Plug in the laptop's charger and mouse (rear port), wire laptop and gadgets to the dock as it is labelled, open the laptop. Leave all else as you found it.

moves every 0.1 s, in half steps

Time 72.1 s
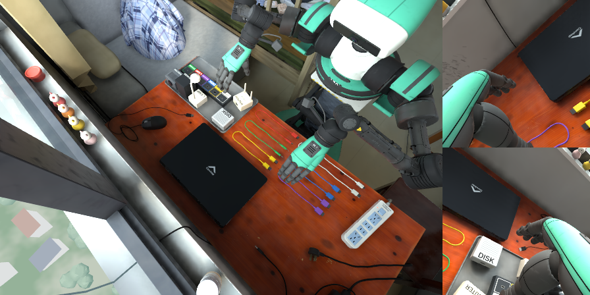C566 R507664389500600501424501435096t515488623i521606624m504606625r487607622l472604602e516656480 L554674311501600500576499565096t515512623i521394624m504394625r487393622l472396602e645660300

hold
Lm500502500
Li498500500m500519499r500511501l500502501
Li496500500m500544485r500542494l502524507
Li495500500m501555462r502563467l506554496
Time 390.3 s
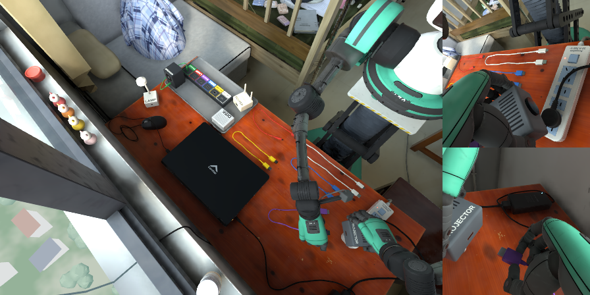C566 R576694259539592505505504400007t518531606i518562608m507543565r490541558l479540553e568661362 L606688259498600500497500400069t516495624i521410626m504410625r487410622l472408608e678634264

R507494498
hold
Rm500501499r500501499l500501499
R502498501
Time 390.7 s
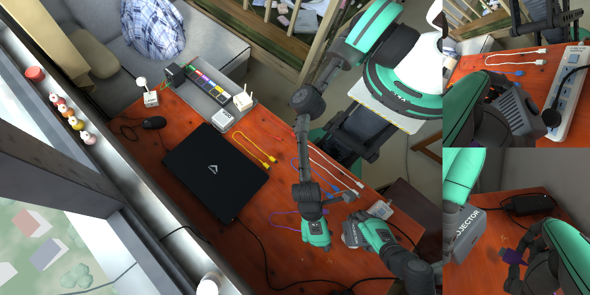C566 R577693258539592506506504400007t518531606i518562608m507544563r490541557l478541551e568661362 L606688259498600500497500400069t515494624i521410626m504410625r487410622l472408608e678634264

R512498502497500501500
R523500501497498501500r499502499
R531500501496496501500
R538500499496496501500
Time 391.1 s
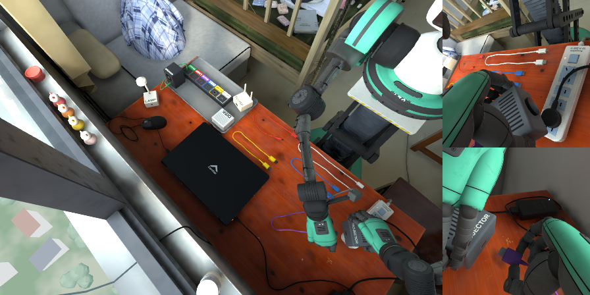C566 R582693258538592504508501400008t518531606i518562608m507545563r490543556l478542551e569662362 L606688259498600500497500400069t515494624i521410626m504410625r487410622l472408608e678634264

R535500501
R527498500 Lt502439479l499500500
hold
R504498501
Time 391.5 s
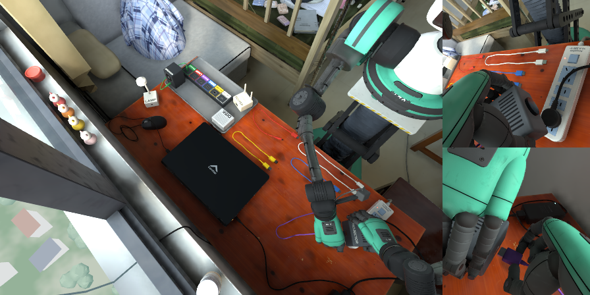C566 R587693258538592504508501400008t518531606i518562608m507545563r490543556l478542551e569664363 L606688259498600500497500400069t515494624i521410626m504410625r488410622l472407608e678634264

hold
hold
R502498501499500504500
R506498502497500510500
R506498502499500510500
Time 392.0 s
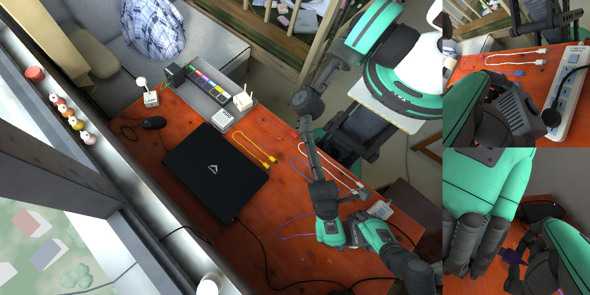C566 R587693258534594503508500400008t518531606i518562608m507545563r490543556l478542551e569665363 L606688259498600500497500400069t515494624i521410626m504410625r488410622l472407608e678634264

R506498502
R504496499e496494501
R506498500
hold
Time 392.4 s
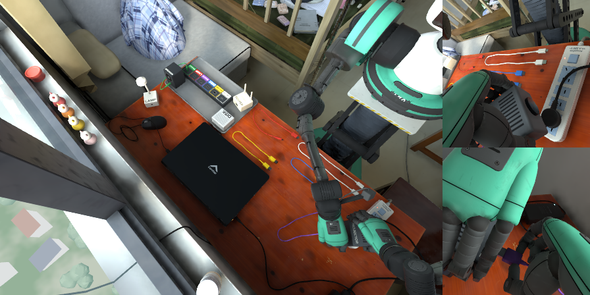C566 R588693258533594503508501400008t518531606i518562608m507545563r490543556l478542551e569664363 L606688259499600500497500400069t515494624i522410626m505410625r488410622l472407608e678634264

R506500502t499505498i502492496
R506498500
R506500500502500501500t499506497i502491495
R506500500504500499500t500507496i502489494
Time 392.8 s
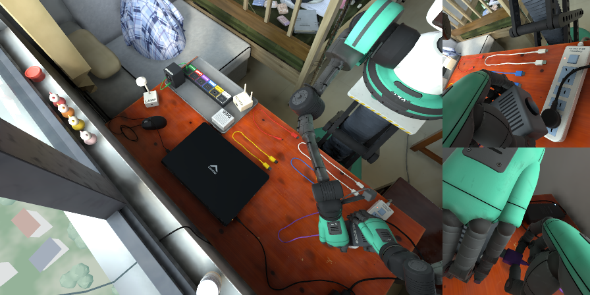C566 R588693258533594504508501400008t516531606i518562608m507545563r490543556l478542551e569664363 L606688259499600500497500400069t516494624i522410626m505410625r488410622l472407608e678634264

Rt501509495i502487493
Rt501511494i502486492
Rt502513493i503484490
Rt502515492i503483489
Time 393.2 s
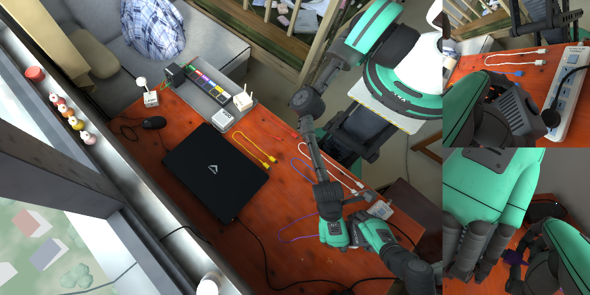C566 R589693258533594505508502400008t516531606i518562608m507545563r490543556l478542551e569663362 L606688259499600500497500400069t516494624i522410626m505410625r488410622l472407608e678634264

Lt503439479
R503498503496504499500
R505500506492508498500i500483490
R505500506489508496500
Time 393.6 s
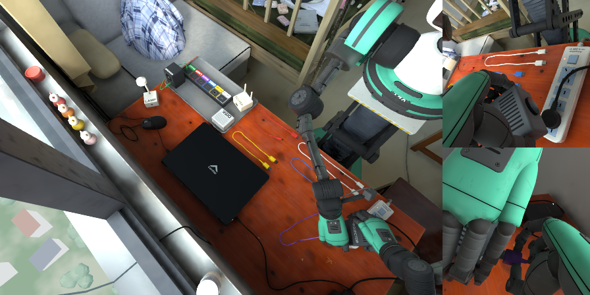C566 R589693258535594500504499400006t516532605i522562608m507545563r490543556l478542551e568665364 L606688259499600500496500400069t516494624i522410626m505410625r488410622l472407608e678634264

R503500503488504498500
R504500501492502500500
R506502502500500500500t504513493i500483489
R505500504506500500500
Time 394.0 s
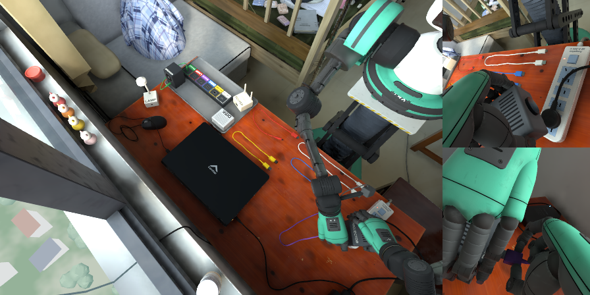C566 R589693258535594497503496400007t515532606i519562608m507545563r490543556l478542551e568668367 L606688259499600500497500400069t516494624i522410626m505410625r488410622l472407608e678634264

R505498504510500501500
R506496502508500500500
R506496500500498500500
R505498497
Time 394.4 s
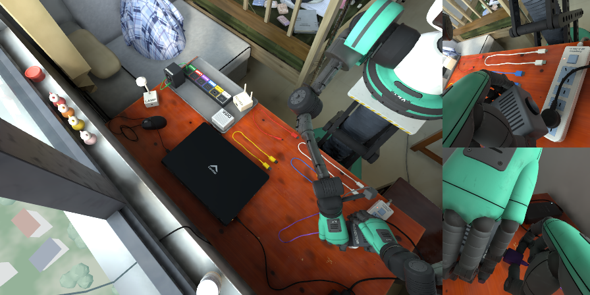C566 R589693259535594500503499400007t518531606i518562607m507545563r490543556l478542551e568666365 L606688259499600500497500400069t516494624i522410626m505410625r488410622l472407608e678634264

R505500497500500500500
R506500500500500500500
R506498502492500500500
R505498504
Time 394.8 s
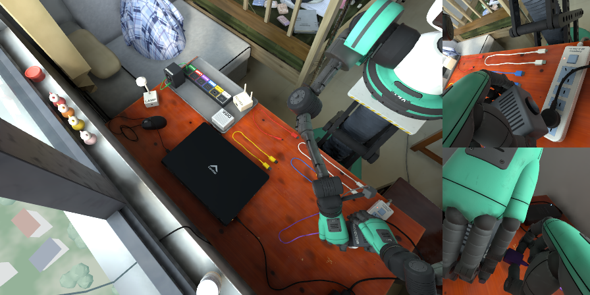C566 R589693258535594497503496400007t518531606i518562607m507545563r490543556l478542551e568667366 L606688259499600500497500400069t517494624i522410626m505410625r488410622l472407608e678634264

R506498502500500500500
hold
hold
hold
hold
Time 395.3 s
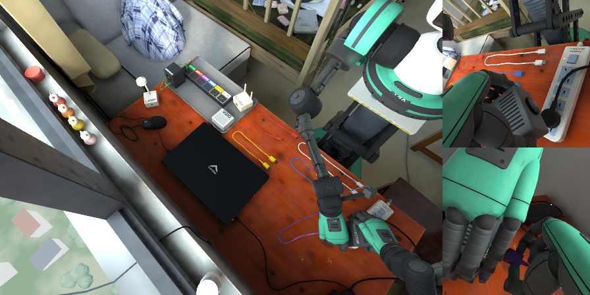C566 R589693259535594498503497400007t518531606i518562607m507545563r490543556l478542551e568667366 L606688259499600500497500400069t517494624i522410626m505410625r488410622l472407608e678634264

R502496501 Lm499518497l501500500
R501498498
R501498498487500500500
R500498500477500501500 Ll499499500
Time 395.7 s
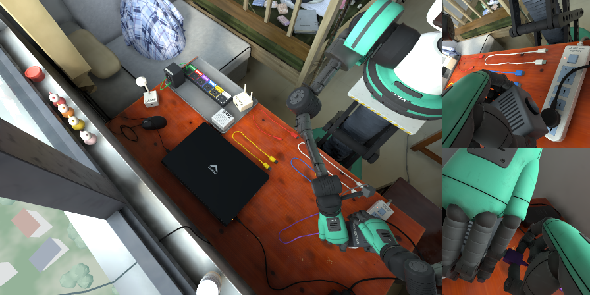C566 R589693258535593493503491400007t518531607i518562607m507545563r490543556l478542551e568668367 L606688258499600500497499400069t517494624i522410626m504410625r488410622l473407608e678634264

R501498503489500501500
R501496503506500500500
R503496499517500499500
R503498499521500498500
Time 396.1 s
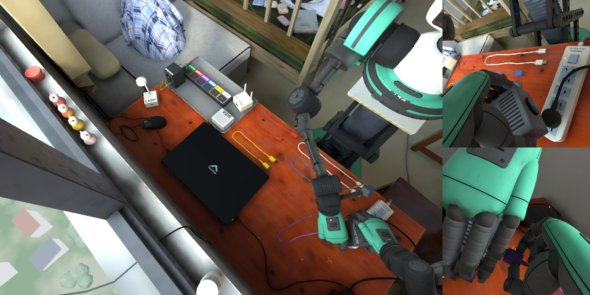C566 R589693258535594495503494400007t518531607i518562607m507545563r490543556l478542551e568668367 L606688259499600499497499400069t517494624i521410626m504410625r488410622l473407608e678634264

R504498499523500499500
R504498501519500500500
R504498501504500501500t500515491
R502500501487500502500
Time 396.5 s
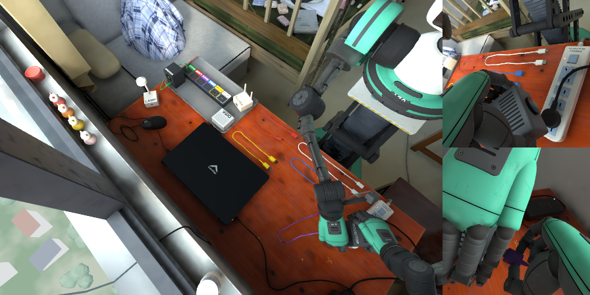C566 R589693258535594504503503400007t518531606i518562607m507545563r490543556l478542551e569664363 L606688259498600500497500400069t517494624i522410626m504410625r488410622l472407608e678634264

R502500501479500502500
R501500503477500499500
R504500501479500500500
R502498501481500500500
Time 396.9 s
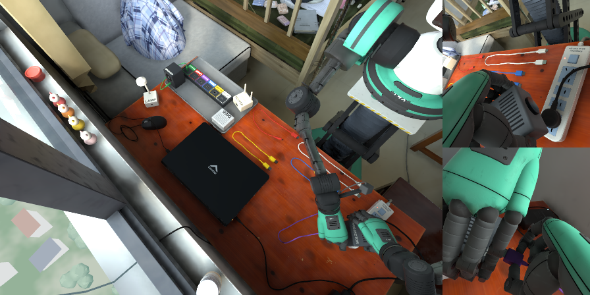C566 R589693258535593491502490401007t517531606i518562607m507545563r490543556l478542551e568670369 L606688259499600500497500400069t517494624i522410626m504410625r488410622l472407608e678634264

R502498501496500501500
R502500501513500500500
R502498501525500499500
R504498501528498498500
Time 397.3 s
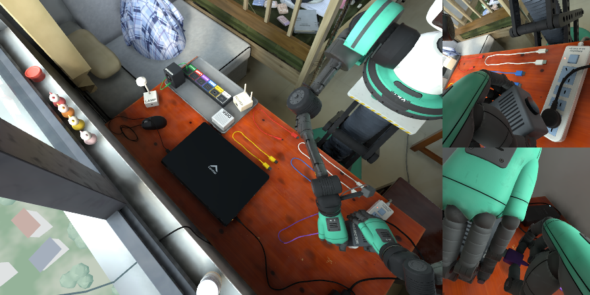C566 R589693258535594499503497400007t517531606i518562607m507545563r490543556l478542551e568668367 L606688259499600500497500400069t517494624i522410626m504410625r488410622l472407608e678634264

R504496501511500499500 Lt501439479m501518497
R504496501489500501500
R501498503485500502500
hold
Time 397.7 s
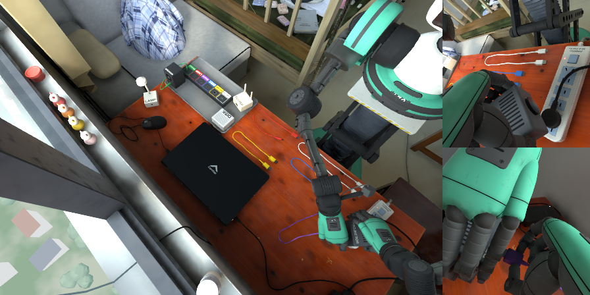C566 R589693258535594495503494400007t517531606i518562607m507545563r490543556l478542551e568668367 L606688259499600500497500400069t516494624i522410626m505410625r488410622l473407608e678634264

R502500501
hold
hold
hold
Rt501518489i504480488
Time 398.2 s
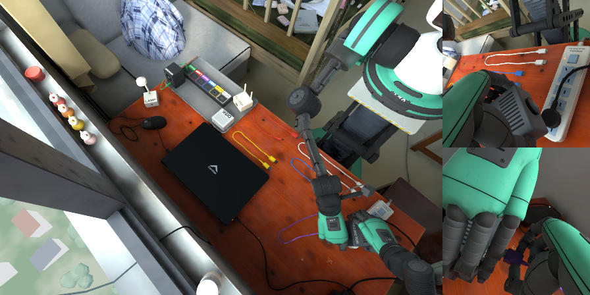C566 R589693258535594495503494400007t517531606i518562607m507545563r490543556l478542551e568668367 L606688259499600500497500400069t516494624i522410626m505410625r488410622l473407608e678634264

R504502499502500501500t503526483i506474481
R505504497504500499500t503527482i506474480
R506504495509500499500t504530479i507471478
R506502495513500500500
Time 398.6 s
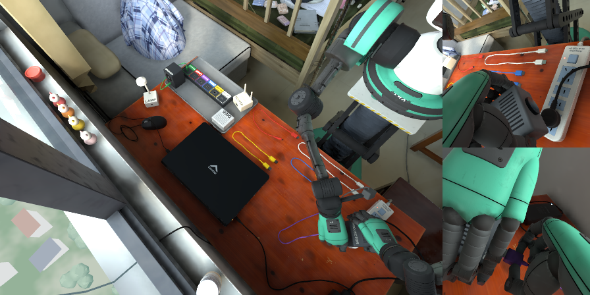C566 R589694258535594498503497400007t517532607i518562607m507545563r490543556l478542551e569667365 L606688259499600499497499400069t517494624i522410626m505410625r488410622l473407608e678634264

R507502498515500500500
R508500502513500500500
R507498504502500501500 Lt500439479l500503501
R507496504489500501500
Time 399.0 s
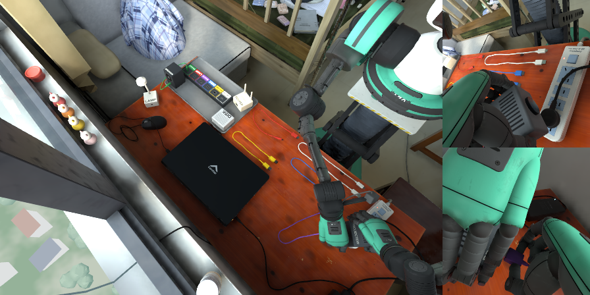C566 R589694258535594505503504400006t517532607i518562608m507545563r490543556l478542551e570665363 L606688258499600499497499400069t517494624i522410626m505410625r488410622l473407608e678634264

R508496502479500500500
R508494500479500500500e489520528 Ll500503501
R508494496491500501500
R508496494506500500500
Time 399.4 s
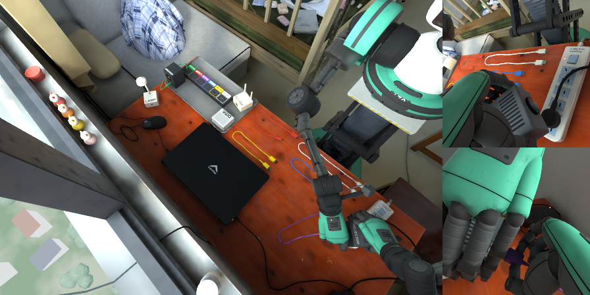C566 R589694258535594495502494400006t517533607i518562608m507545563r490543556l478542551e568668367 L606688259499600499497499400069t518494624i522410626m505410625r488411622l473409609e678634264

R509500492517498499500
R508500496519498500500
R506500500506500500500
R506500506492500500500 Lt497439479l501501500
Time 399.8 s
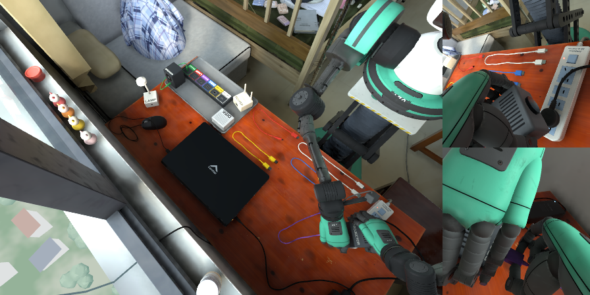C566 R590694258535594503503502400006t517533607i518562608m507545563r490543556l478542551e569665363 L606688258499600499498499400069t518494624i522410626m505410625r488411622l473409609e678634264

R506496506496500501500
R507492504504500499500
R508494500503500499500
R508496496496500501500
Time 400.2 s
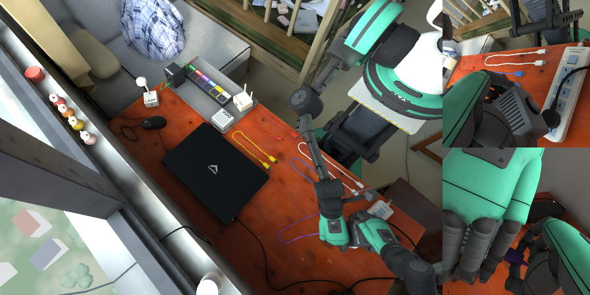C566 R590694258535594501502500400006t517533607i518562608m507545563r490543556l478542551e568666365 L606688259499600500497500400069t518494624i522410626m505410625r488411622l473409608e678634264

hold
hold
hold
R506496502496498499500
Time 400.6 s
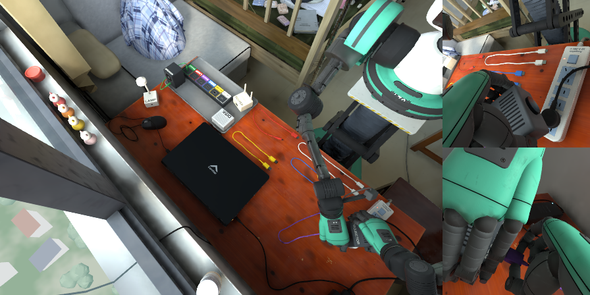C566 R590694258535594500503499400006t517533607i518562608m507545563r490543556l478542551e568666365 L606688259499600500497499400069t518495624i522410626m505410625r488411622l473409608e678634264

R506496502492498500500
R503494503487498500500
R503494503487496500500
R503494503489496501500 Lt496439479l501501501
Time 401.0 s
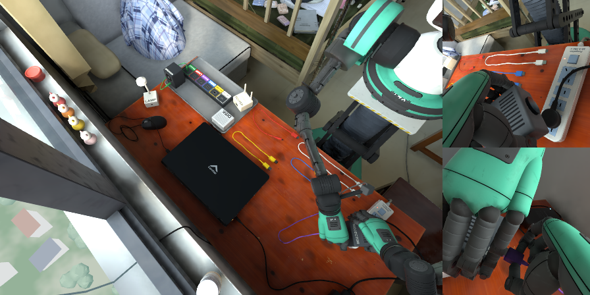C566 R589694258535594493505491401006t517533607i518562608m507545563r490543556l478542551e568668368 L606688259498600500497500400069t517494624i522410626m505410625r488411622l473409608e678634264

R505496504492496500500
R505496504498494499500
R508496502506494500500 Ll500504501
R508496500510494501500
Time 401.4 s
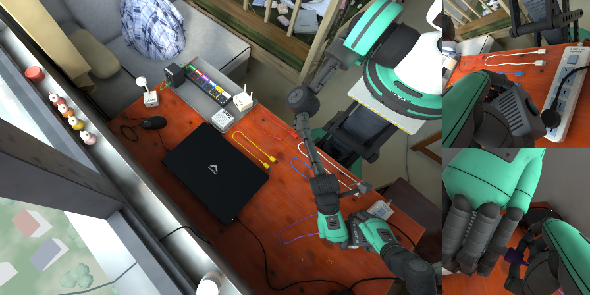C566 R589693259535594493507490401006t518533607i518562608m507545563r490543556l478542551e567669368 L606688259499600500497500400069t514494624i522410626m505410625r488409621l474407608e678634264

R508496500508496500500 Lt501439480m500519497l500505502
R508498502501496498500
R508496502494496500500
R508496502494498500500t503528479i507470476 Ll500501501
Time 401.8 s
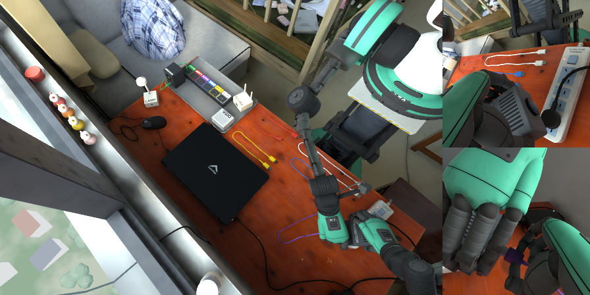C566 R589693259535594495509492401006t518533607i518563608m507545563r490543556l478542551e567668367 L606688259499600500497500400069t514494624i522410626m505410625r488409622l474407608e678634264

hold
Lt502439480l499502501
hold
hold
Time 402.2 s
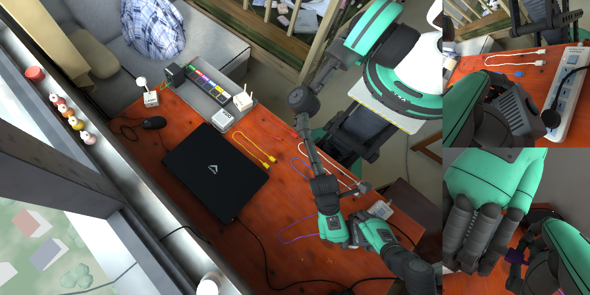C566 R589693259535594494509491401006t517534606i518563608m507545563r490543556l478542551e567668368 L606688259499600500497500400069t514494624i522410626m505410625r488409622l473406608e678634264

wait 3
R506498500499498502500 Lt503439480
R506498500500498506500
R506498502498500508500
R508500502495500509500
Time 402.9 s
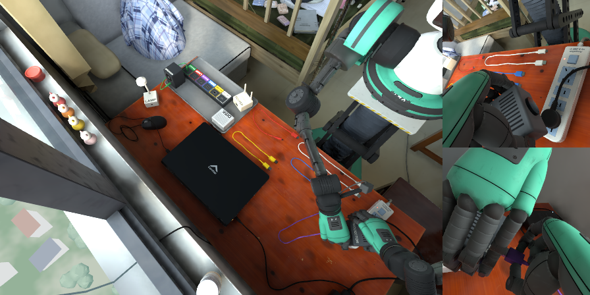C566 R589693259532595494510491401006t516534606i518563608m507545563r490543556l478542551e567668368 L606688259499600500497500400069t515494624i522410626m505410625r488409622l473407608e678634264

R508500502493500508500
R506498500496500507500
R506498500503500505500t504526481
R506498500507500504500
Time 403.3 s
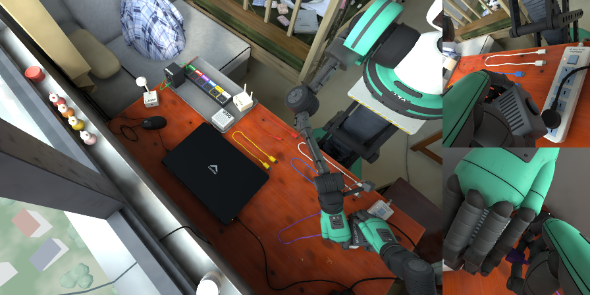C566 R589694259527596491510489401004t515535605i518563608m507545563r490543556l478542551e567669369 L606688259499600500497500400069t515494624i522410626m505410625r488410622l473407608e678634264

R506498500510500501500
R508496500509500499500
R508496502505500497500 Lt503439480l499502501
R508496502499500497500
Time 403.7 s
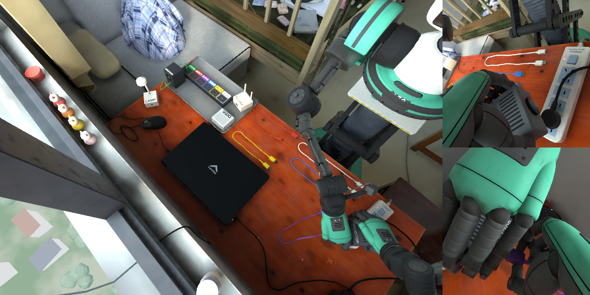C566 R589694259527596496509494401004t515535605i518563608m507545563r490543556l478542551e567667367 L606688259499600500497500400069t516494624i522410626m505410625r488410622l473407608e678634264

R506496502497500497500t506525483i507469475
R506496502496500499500
R506496502496498499500
hold
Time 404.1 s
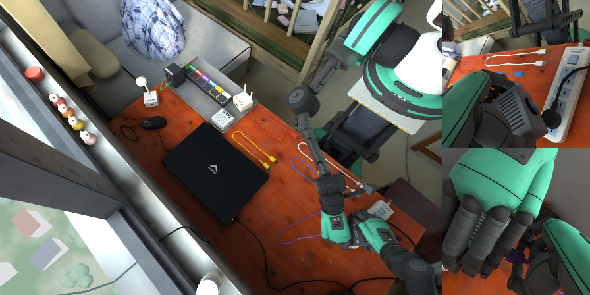C566 R589693259528596494508491401004t515535605i518563608m507545563r490543556l478542551e567668368 L606688259499600500497500400069t516494624i522410626m505410625r488410622l473407608e678634264

hold
R508496500
hold
hold
R506496502497500497500
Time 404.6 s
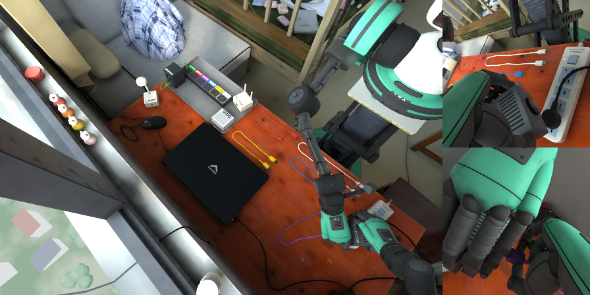C566 R589693259528596494509491401004t515535605i518563608m507545563r490543556l478542551e567668368 L606688259498600500497500400069t516494624i522410626m505410625r488410622l473407608e678634264

R506496502494502494500t506525485
R506498502492502493500
R508496502491500495500
R508496502493500496500
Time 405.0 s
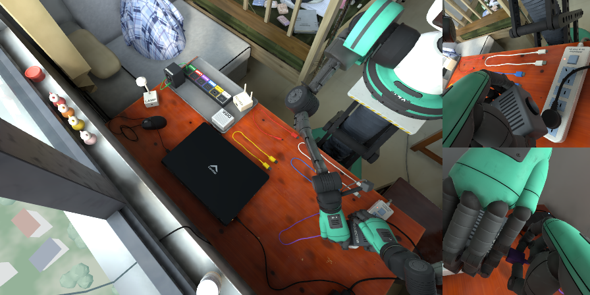C566 R589693259531594489507486401004t515535605i518563608m507545563r490543556l478542551e567670370 L606688259498600500497500400069t516494624i522410626m505410625r488410622l473407608e678634264

R506496502494500494500
R506496502492500493500
R506496502493500496500
R506496502497500497500
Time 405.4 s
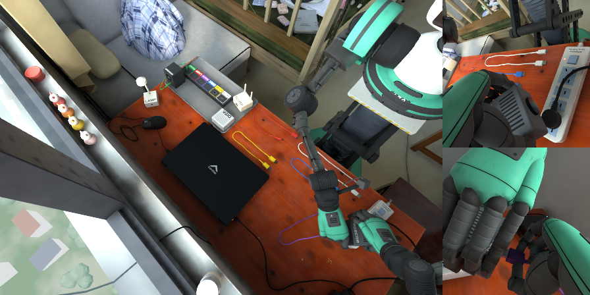C566 R590693258535592484505481402004t514535605i518563608m507545563r490543556l478542551e567672372 L606688259498600500496500400069t516494624i522410626m505410625r488410622l473407608e678634264

R506496502
R506496502498500499500
hold
hold
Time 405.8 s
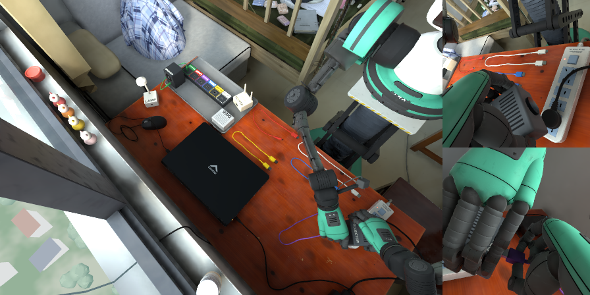C566 R590693258535592483505480402004t514535605i518563608m507545563r490543556l478542551e567673372 L606688259498600500496500400069t516494624i522410626m505410625r488410622l473407608e678634264

R506496502
hold
R506496500500502500500
R506496500500504500500 Lt503439479l500502501
R506496500500504500500t508525485i508469474
R506496500500504500500
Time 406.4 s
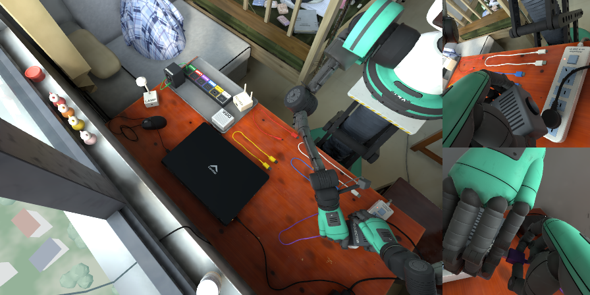C566 R590693258534592483503480402004t514535605i518563608m507545563r490543556l478542551e567673372 L606688259498600500496500400069t516494624i522410626m505410625r488410622l473407608e678634264

R506496500500504500500
R504496499498504499500
R504496499499504497500
R504494499500504500500
